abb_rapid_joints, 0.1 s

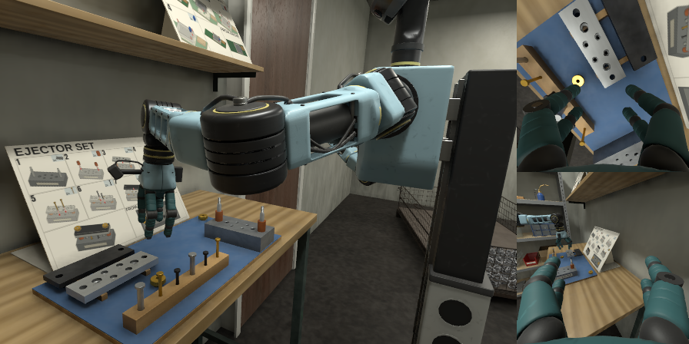R joints 11 30 32 100 -71 92 -147, 473 -320 1157, 46 89 -7, 89 -46 2, 112, tips 19 -66 131, 19 66 131, -19 66 131, -19 -66 131. L joints 53 69 -54 106 -106 91 1, 469 355 983, 9 4 -100, 85 -52 6, 60, tips 19 38 131, 19 -38 131, -19 -38 131, -19 38 131. Torso joints 755. Base. Camera 5 774 1226, 46 -87 -20, -88 -47 4
T_ROB_R: MoveAbsJ [11.0,30.0,32.5,100.2,-71.5,91.7,-146.9], vmax, fine, tool0;
T_ROB_R: g_MoveTo 111.7;
T_ROB_R: Set_thumb [18.6,-65.8,131.2];
T_ROB_R: Set_index [18.6,65.7,131.2];
T_ROB_R: Set_middle [-18.6,65.7,131.2];
T_ROB_R: Set_ring [-18.6,-65.7,131.2];
T_ROB_L: MoveAbsJ [53.0,69.3,-53.6,105.7,-106.0,91.1,0.6], vmax, fine, tool0;
T_ROB_L: g_MoveTo 60.3;
T_ROB_L: Set_thumb [18.6,38.4,131.1];
T_ROB_L: Set_index [18.6,-38.1,130.8];
T_ROB_L: Set_middle [-18.6,-38.1,131.3];
T_ROB_L: Set_ring [-18.6,37.8,130.9];
Set_torso [754.9];
Set_base [0.0,0.0,0.0];

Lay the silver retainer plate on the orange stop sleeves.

T_ROB_L: MoveAbsJ [53.8,67.3,-52.8,92.5,-105.7,90.9,1.7], vmax, fine, tool0;
T_ROB_L: g_MoveTo 60.8;
T_ROB_L: Set_thumb [18.6,38.6,131.1];
T_ROB_L: Set_index [18.6,-38.5,130.8];
T_ROB_L: Set_middle [-18.6,-38.5,131.3];
T_ROB_L: Set_ring [-18.6,38.1,130.9];
Set_base [-0.1,0.2,0.0];
